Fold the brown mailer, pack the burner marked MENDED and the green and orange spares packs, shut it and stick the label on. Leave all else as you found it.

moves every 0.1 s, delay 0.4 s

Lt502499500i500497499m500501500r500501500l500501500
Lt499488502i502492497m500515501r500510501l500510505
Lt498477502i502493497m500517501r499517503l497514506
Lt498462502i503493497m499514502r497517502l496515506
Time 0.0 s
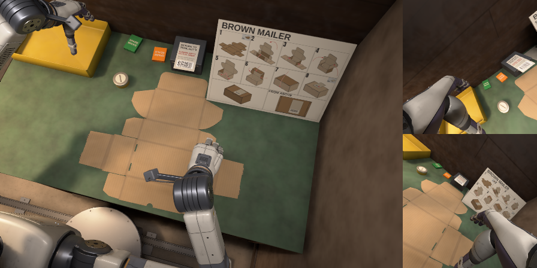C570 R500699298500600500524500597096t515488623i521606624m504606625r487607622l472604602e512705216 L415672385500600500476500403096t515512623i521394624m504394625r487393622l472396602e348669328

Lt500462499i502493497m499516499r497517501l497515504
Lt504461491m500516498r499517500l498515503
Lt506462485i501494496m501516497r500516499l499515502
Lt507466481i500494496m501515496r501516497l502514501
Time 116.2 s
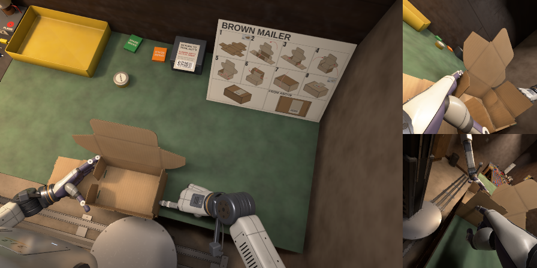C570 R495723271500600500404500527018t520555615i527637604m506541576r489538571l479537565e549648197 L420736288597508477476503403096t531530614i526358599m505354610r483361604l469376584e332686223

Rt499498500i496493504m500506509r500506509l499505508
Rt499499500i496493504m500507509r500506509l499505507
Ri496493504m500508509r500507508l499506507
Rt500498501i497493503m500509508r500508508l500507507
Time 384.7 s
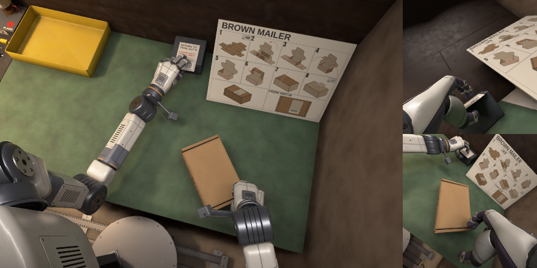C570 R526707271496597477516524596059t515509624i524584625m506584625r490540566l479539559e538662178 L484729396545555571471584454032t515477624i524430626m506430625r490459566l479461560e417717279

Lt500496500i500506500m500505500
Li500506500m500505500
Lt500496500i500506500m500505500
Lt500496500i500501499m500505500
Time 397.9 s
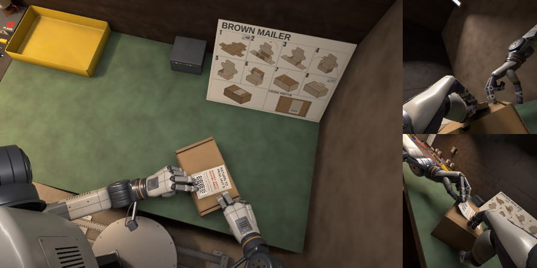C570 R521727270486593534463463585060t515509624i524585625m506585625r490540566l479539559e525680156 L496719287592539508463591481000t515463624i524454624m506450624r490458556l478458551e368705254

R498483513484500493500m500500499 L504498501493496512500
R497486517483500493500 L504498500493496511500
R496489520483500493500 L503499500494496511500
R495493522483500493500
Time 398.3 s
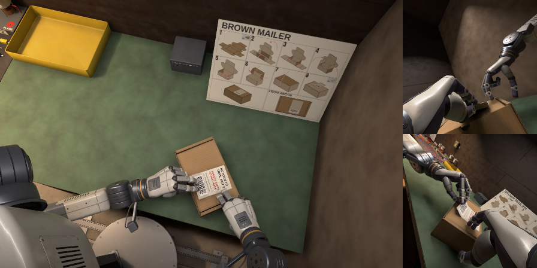C570 R521724271490597523461475588060t515509624i524585625m506584626r490540566l479539559e529676158 L497720287587549508455586475000t515463624i524454624m506450624r490458556l478458551e368704254

R493496523484500493500 Lt502490497i497506497m500504498r499499499
R491499523486500493500
R491500522487500494500 L500500500500500500500
R494500515492500497500
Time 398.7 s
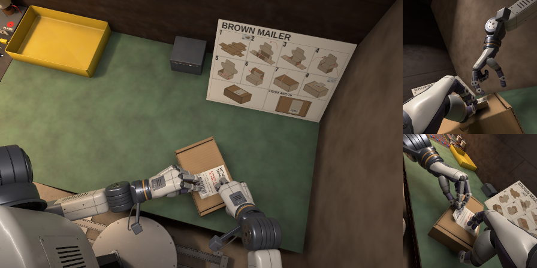C570 R520719278500600499460501592060t515509624i524585625m506584625r490540566l479539559e536667173 L498719286578562508444575465000t515463624i524454624m506450624r490458556l478458551e367705257

hold
Lt501494498i499505498m500502499
hold
Lr500500501
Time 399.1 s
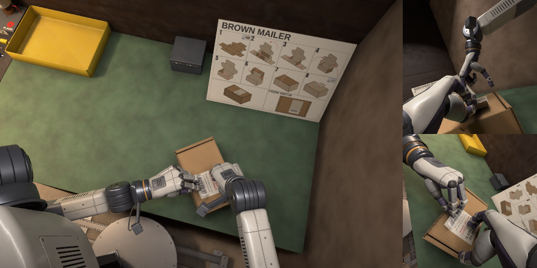C570 R517718286509597479461523589060t515509624i524585625m506584625r490540566l479539559e536661194 L498719287577563508443574464000t515463624i523453624m506450624r490457556l478458551e367705258

R499501501 Ll501501501
hold
R498501501
hold
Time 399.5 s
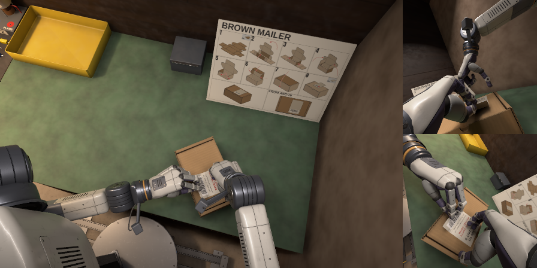C570 R517718286509597478461524589060t515509624i524585625m506584625r490540566l479539559e535661196 L498719286577563508443574465000t515463624i523453625m507450624r490457556l478458551e367705258

hold
hold
R500506497
R499511494
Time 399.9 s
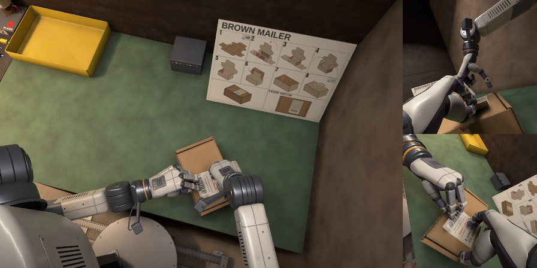C570 R516718287509597478461524589060t515509624i524585625m506584625r490540566l479539559e535661196 L498719287577563508443574465000t515463624i523453624m507450624r490457557l478459551e367705258

R499512495
R500510498
hold
R501507498i500501501m500502501 L500500500
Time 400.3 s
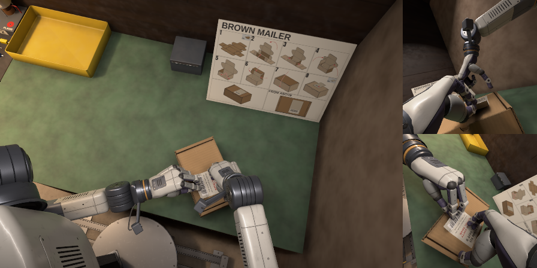C570 R516720286509597478461524589060t515509624i524585625m506584625r490540566l479539559e535662196 L498719287577563508443574465000t515463624i523453624m507450624r490457557l478459551e367705258

Rm500503501 Lt502492498i498506498m499503499
Lt503491497m499504498
Rm501504501 Lt502493498i499505498m499503499
Ri501502501m501504501 Lt501497499i500502499m500501499
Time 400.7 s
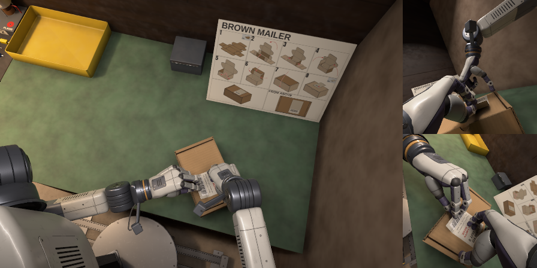C570 R516722286509597480461522589058t515509624i524583625m506582625r490540566l479539559e535663195 L498720287577563508443574465000t515464624i523453625m507450624r490457557l478459551e367705258

Ri501503501m501505501 Lt500501500i500499500m501498500
Lt500503500i500496501m501496500
R501507498m500505501 Lt500505500i501493501m501494500
R501507498497500499500m500505501 Lt500512500i501484500m500487501r500501502l500501502
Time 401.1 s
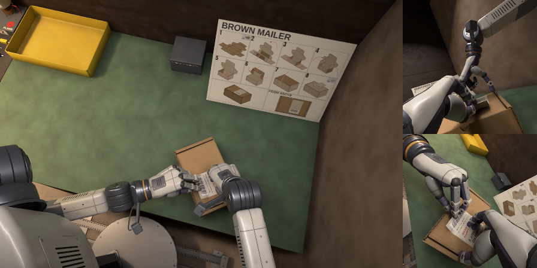C570 R516722286509598480461522589058t515509624i523583625m506582625r490540566l479539559e535663194 L498720287578563508443574465000t515464624i523453625m506451624r490457557l478459551e367705258

Ri500504500 Lt501512500i500489500m500488501r500502506l500502505
Lt501511500i500489500l500501504
Lt502507500
Ri500504499 Lr500500502l501500502
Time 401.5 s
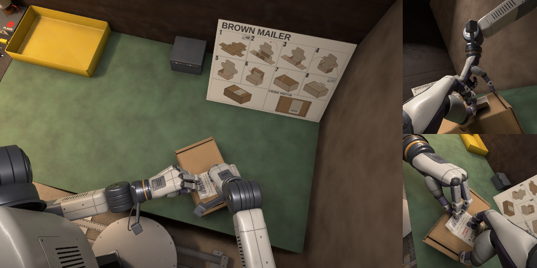C570 R516722286509598480461522589059t515509624i524583626m507583625r490540566l479539559e535663194 L498719286578563508443575465006t514468624i524448625m507446624r490457557l478459551e367705258

Rm500505501 Lt503502500r500500502
Lt503500500r500500502
R501507499m500506501 Lt500494500r500500502l500500502
Ri501503500 Lt499491500r500500502
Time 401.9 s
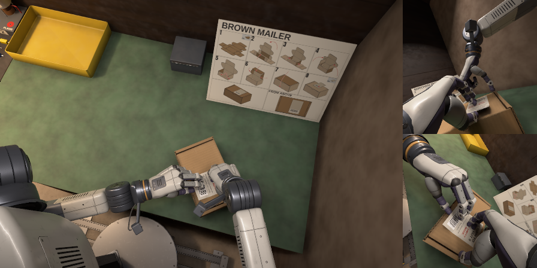C570 R516722286509598480461522589059t515509624i524583626m507584625r490540566l479539559e535663194 L498719286578563508443575465029t513480624i524435625m507435625r490459562l478460556e367705258

hold
Ll501500501
Ri501503501m499506502
L500501501
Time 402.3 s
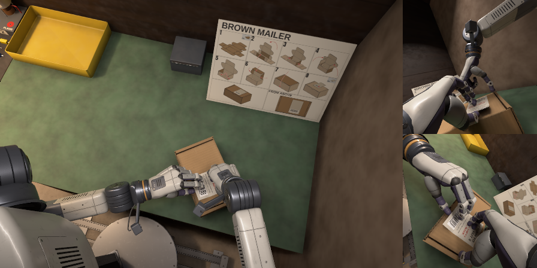C570 R516722286510597480461522589060t515509624i523585625m506584625r490540566l479539559e535663195 L498719286578563508443575465028t516478624i524435625m507435625r490459565l478461558e367705258

L498500500
Ri501503500 L496500499
L495500499
Rm500507501 L495500498
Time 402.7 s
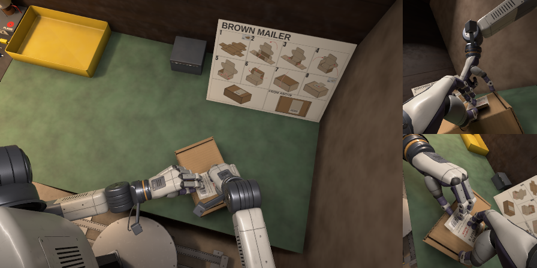C570 R516722286510597480461522589060t515509624i524584625m506584625r490540566l479539559e535663195 L498719286578563508443574465022t515472624i524435625m507435625r490459566l479461559e367705258

L494499498
L495499498
L498499500
hold
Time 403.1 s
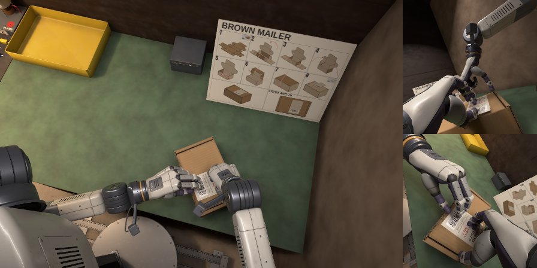C570 R516722286510597480461522589060t515509624i524584625m506584625r490540566l479539559e535663195 L496719286578563508443574465022t515472624i524435625m507435625r490459566l479461559e365704257

hold
hold
hold
L501501501
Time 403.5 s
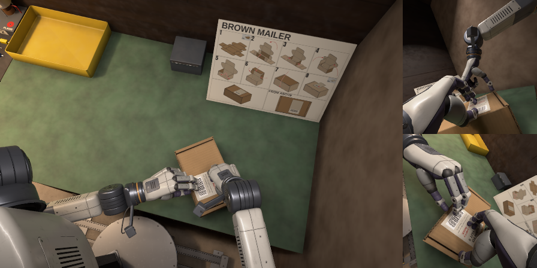C570 R516722286510597480461522589060t515509624i524585625m506584625r490540566l479539559e535663195 L494719285578563508443575465022t515472624i524435625m507435625r490459566l479461559e363702255

hold
Ri501502500
L501501501
Rm500507502
hold
R501503498i500502500 L495497503t500513500i500487500m499487500
R500497498 L485491507t500519500i500481500m499481500
R494493496i499500500 L479487516
R484494494i500498500 L480486527t500509500e478491535
R477496491i500498500m500496499 L482485536e480492546
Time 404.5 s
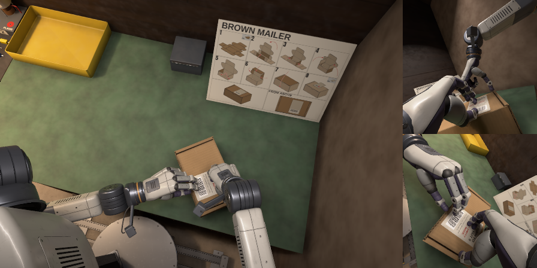C570 R516722286510597480461522589060t515509624i524585625m506584625r490540566l479539559e535663195 L494719285578563508443574465022t515472624i524435625m507435625r490459566l479461559e363702255

R474499490m500494498 L484485540e483490547
R478503490 L486485541
R486507492m500497499 L486486541
R493510495 L489489531
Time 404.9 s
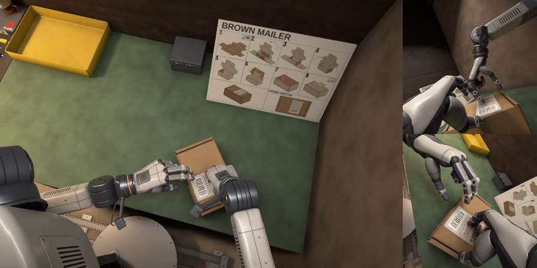C570 R513719284510597478461524589064t515509624i524586625m506591627r490540566l479539559e535662194 L487714291577563508443574465058t515490624i524417625m506417625r490459566l479461559e355698263

R497510498 L495495515
R499508499
hold
hold
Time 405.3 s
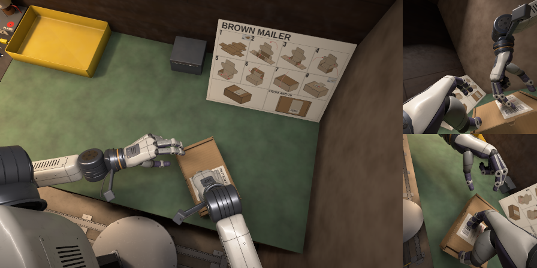C570 R504720280510597478461524589060t515509624i524584625m506585625r490540566l479539559e535664192 L480708308577563507443574465060t515491624i524416625m506416625r490459566l479461559e348693283

Ri501502500m500502501
R501501499
R503494500m501502501
R510490504m501502501
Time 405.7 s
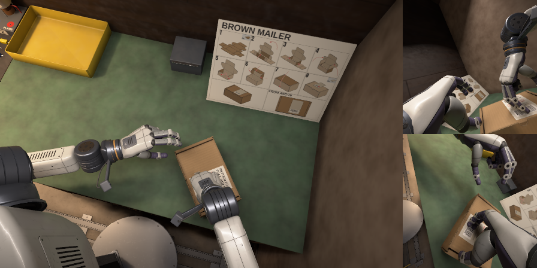C570 R503722280510597479461523589059t515509624i523583625m506583625r490540566l479539559e535665191 L478706312578563508443574465060t515491624i524416625m506416625r490459566l479461559e347691286

R521492509
R530496512m500499500
R534499514e501492508
R530502512i499500500
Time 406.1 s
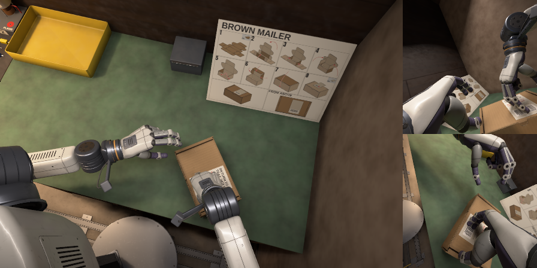C570 R504721279510597478461524589060t515509624i524585625m506585625r490540566l479539559e535665191 L478706312577563508443574465060t515491624i524416625m506416625r490459566l479461559e347692286

R524506508
R515510504
R506510502
R501509500
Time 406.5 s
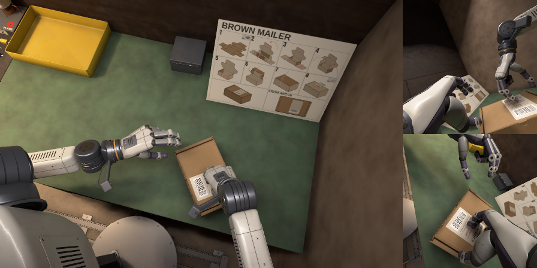C570 R515719284510597478461524589060t515509624i524585625m507585626r490540566l479539559e536662194 L479706312577563508443574465060t515491624i524416625m506416625r490459566l479461559e347691286

Rm499503500
Ri501501501
Ri501502501m499505501
hold
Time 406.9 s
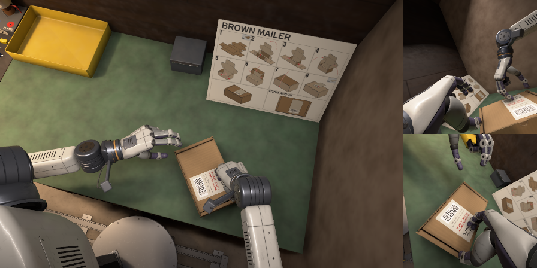C570 R521721287509597478461524589059t515509624i523584625m507582625r490540566l479539559e535662196 L478706312578563508443574465060t515491624i524416625m506416625r490459566l479461559e347691285

Ri500503501m500504501
Ri500504500m500504501
R501501497m500504501
R502488496i500504500m500504501
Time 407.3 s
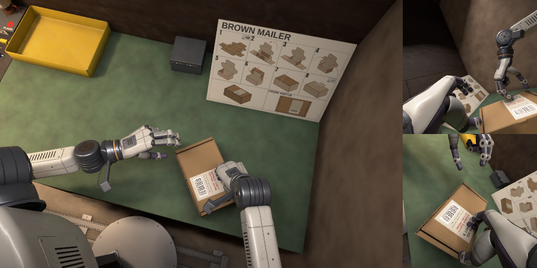C570 R521722287509597480461522589058t515509624i524582625m506583625r490540566l479539559e535663196 L478706312578563508443574465060t515491624i524416625m506416625r490459566l479461559e347691285

R502477489499501500500m500503501
R502472477501503500500i500499500m500499500
R501475465502503501500i500498500m500498499
R502476459503504501500m500497499
